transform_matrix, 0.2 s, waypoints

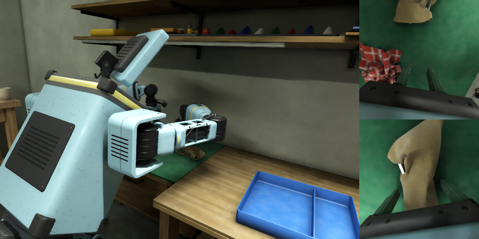R 590 -98 26, 0 -1 -100, 99 -10 0, 105. L 566 130 109, 0 -5 -100, -100 2 0, 41. Base. Camera -428 -712 513, 81 53 -27, 56 -83 5
right matrix: 0.101 0.995 0.000 0.590 0.995 -0.101 -0.011 -0.098 -0.010 0.001 -1.000 0.026; gripper: 0.105
left matrix: -0.018 -1.000 -0.003 0.566 -0.998 0.018 -0.053 0.130 0.053 0.002 -0.999 0.109; gripper: 0.041
base: 0.000 0.000 0.000

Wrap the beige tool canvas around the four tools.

right matrix: 0.099 0.995 0.003 0.590 0.995 -0.098 -0.008 -0.098 -0.007 0.004 -1.000 0.017
left matrix: -0.017 -1.000 -0.004 0.566 -0.998 0.018 -0.053 0.130 0.053 0.003 -0.999 0.110
base: 0.000 0.000 0.001
